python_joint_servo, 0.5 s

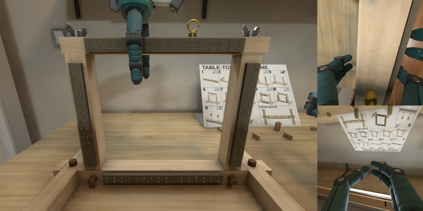R joints 3 20 6 123 151 24 135, 511 -377 183, 97 -20 14, 20 98 -1, 3, tips 0 -11 146, 12 9 147, -12 10 147. L joints 108 42 -70 90 101 -96 76, 472 37 248, 0 -1 -100, -100 -6 0, 83, tips 0 51 146, 12 -50 147, -12 -50 147. Torso joints 465. Base. Head 0 16. Camera 200 0 260, 96 0 -28, 0 -100 0
right.servo_j([0.058, 0.342, 0.113, 2.154, 2.638, 0.417, 2.364])
right.gripper.move(0.003)
right.move_thumb(0.000, -0.011, 0.146)
right.move_index(0.012, 0.009, 0.147)
right.move_middle(-0.012, 0.010, 0.147)
left.servo_j([1.880, 0.738, -1.224, 1.574, 1.763, -1.670, 1.318])
left.gripper.move(0.083)
left.move_thumb(0.000, 0.051, 0.146)
left.move_index(0.012, -0.050, 0.147)
left.move_middle(-0.012, -0.050, 0.147)
torso.move(0.465)
base.move(0.000, 0.000, 0.000)
head.move(0.000, 0.280)

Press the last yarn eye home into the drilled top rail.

right.servo_j([0.055, 0.340, 0.112, 2.150, 2.636, 0.413, 2.364])
right.move_thumb(0.000, -0.010, 0.146)
right.move_middle(-0.012, 0.009, 0.147)
left.servo_j([1.898, 0.740, -1.236, 1.564, 1.784, -1.671, 1.311])
left.gripper.move(0.084)
